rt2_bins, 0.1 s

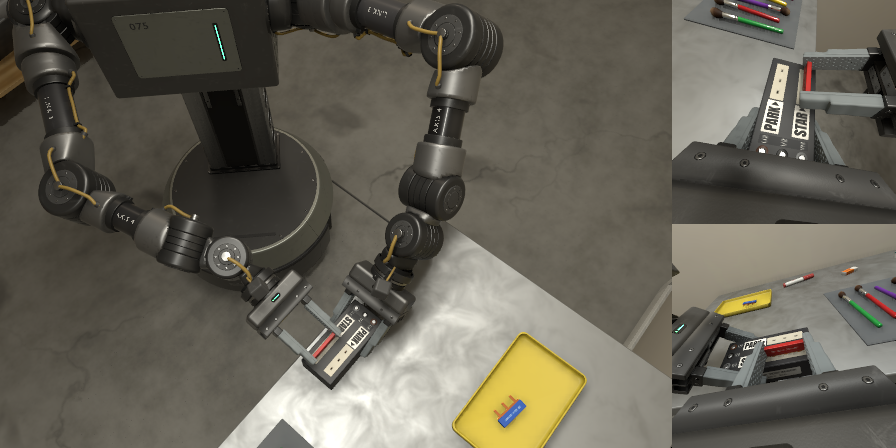R 722 236 55, 67 68 -28, 71 -70 0, 51. L 701 285 19, 56 -55 -62, -70 -71 0, 65. Camera 1009 271 1026, -46 0 -89, 7 100 -3

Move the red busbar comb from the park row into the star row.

0 128 128 128 128 128 128 79 128 128 128 128 128 128 128
